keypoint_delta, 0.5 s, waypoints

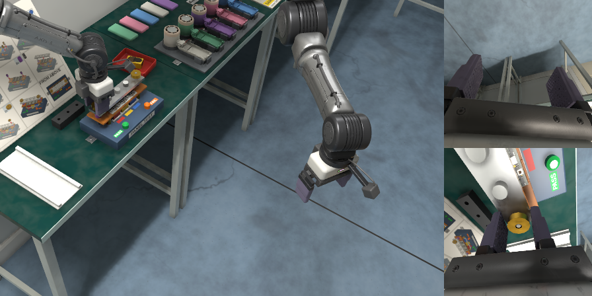R -229 912 920, 0 100 0, 72 0 -69, 36. L 319 810 623, 0 100 0, -88 0 -48, 94. Base. Camera 1022, 9 75 66, 99 -12 0

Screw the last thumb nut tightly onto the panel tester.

R500500500490500440512500562 L500500500
